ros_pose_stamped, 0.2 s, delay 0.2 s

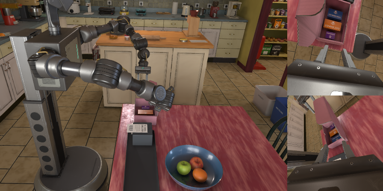R 625 -176 201, -15 76 -63, 92 -12 -37, 44. L 541 175 165, -1 -49 -87, -100 -1 1, 44. Base. Camera 553 -1214 832, 0 88 -48, 100 2 3
right_pose: {position: {x: 0.6251, y: -0.1759, z: 0.2006}, orientation: {x: -0.725, y: -0.536, z: -0.184, w: 0.391}}
right_gripper: {position: 0.0445}
left_pose: {position: {x: 0.5406, y: 0.1747, z: 0.1649}, orientation: {x: 0.688, y: -0.679, z: 0.176, w: 0.184}}
left_gripper: {position: 0.0445}
base: {forward: 0.0000, left: 0.0000, turn_left: 0.000}

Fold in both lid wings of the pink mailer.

right_pose: {position: {x: 0.6287, y: -0.1756, z: 0.2129}, orientation: {x: -0.729, y: -0.618, z: -0.130, w: 0.265}}
left_pose: {position: {x: 0.5656, y: 0.1877, z: 0.1964}, orientation: {x: 0.702, y: -0.691, z: 0.114, w: 0.129}}
base: {forward: 0.0001, left: 0.0000, turn_left: 0.000}
